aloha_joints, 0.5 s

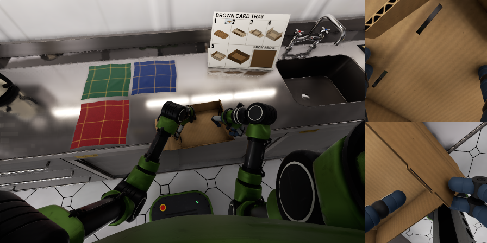R joints 19 -11 133 40 -100 121, 403 -254 85, 9 0 -100, -59 -81 -6, 45, tips 0 -31 130, 12 32 131, -12 30 130. L joints -35 9 101 11 -71 163, 477 -81 16, 0 1 -100, 62 -79 0, 126, tips 0 75 145, 12 -74 146, -12 -74 147. Torso joints 685. Base. Camera 96 -11 773, 48 -7 -88, -15 -99 0
[-0.612, 0.152, 1.756, 0.193, -1.236, 2.844, 1.00, 0.000, 0.075, 0.145, 0.012, -0.074, 0.146, -0.012, -0.074, 0.147, 0.332, -0.189, 2.328, 0.706, -1.751, 2.113, 0.36, 0.000, -0.031, 0.130, 0.012, 0.032, 0.131, -0.012, 0.030, 0.130, 0.685, 0.000, 0.000, 0.000]

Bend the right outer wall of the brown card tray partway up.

[-0.611, 0.145, 1.747, 0.197, -1.220, 2.841, 0.93, 0.000, 0.072, 0.147, 0.012, -0.071, 0.148, -0.012, -0.068, 0.149, 0.324, -0.191, 2.329, 0.701, -1.747, 2.117, 0.33, 0.000, -0.031, 0.130, 0.012, 0.026, 0.129, -0.012, 0.029, 0.131, 0.685, 0.000, 0.000, 0.000]
